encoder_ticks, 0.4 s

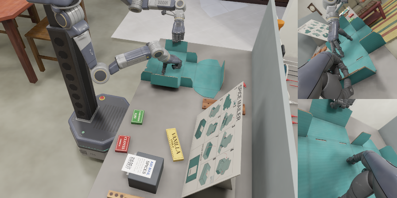R joints 17 30 -47 81 36 -64 -24, 517 -4 14, 4 2 -100, 61 79 4, 96, tips 15 -13 123, 23 102 125, 6 107 125, -10 40 66, -21 39 59. L joints 53 47 -63 67 91 -85 -83, 495 210 52, 3 -23 -97, -10 97 -24, 0, tips 18 -37 105, 20 -51 107, 7 -43 72, -10 -40 63, -21 -39 57. Torso joints 588. Base. Camera 698 -1132 942, -19 67 -72, 97 26 -1
2240,2387,1508,2967,2458,1316,1780,96,15,-13,123,23,102,125,6,107,125,-10,40,66,-21,39,59,2652,2586,1335,2811,3082,1078,1104,0,18,-37,105,20,-51,107,7,-43,72,-10,-40,63,-21,-39,57,588,0,0,2048

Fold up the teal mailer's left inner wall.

2234,2387,1503,2935,2460,1318,1772,87,12,8,127,24,107,124,7,87,128,-10,40,66,-21,39,60,2615,2646,1310,2913,3046,1088,1268,0,19,-53,97,22,-36,96,7,-44,67,-10,-40,59,-21,-40,55,586,0,0,2048
